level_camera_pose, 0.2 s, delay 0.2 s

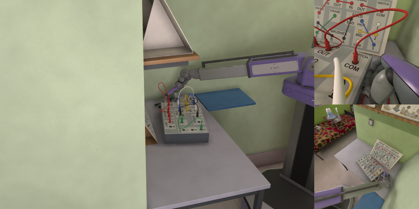R 90 1089 2038, 6 88 -47, -100 3 -6, 0, tips 17 43 102, 20 52 100, 6 33 76, -8 29 70, -17 31 61. Base. Camera 1928, 0 47 88, 100 0 0
R523772760506588453400503494000t500500500i500500500m500500500r500500500l500500500 B500500500

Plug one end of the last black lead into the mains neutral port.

R522772748508588453401503489001t503515489i503486490m500499495r500499495l500500497
